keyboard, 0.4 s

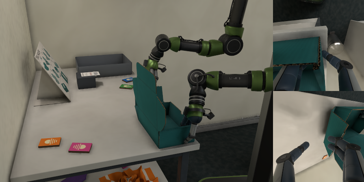R 55 462 1195, -20 82 -53, 45 -40 -80, 49, tips 0 -34 146, 12 33 147, -12 32 147. L 194 553 862, -25 97 -3, 10 0 -99, 3, tips 0 15 144, 12 -8 144, -12 -3 143. Base. Camera 1375, 0 38 93, 100 0 0

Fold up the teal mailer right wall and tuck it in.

R> d14 r5 s46 i2 e1 l1 x1 L> x3
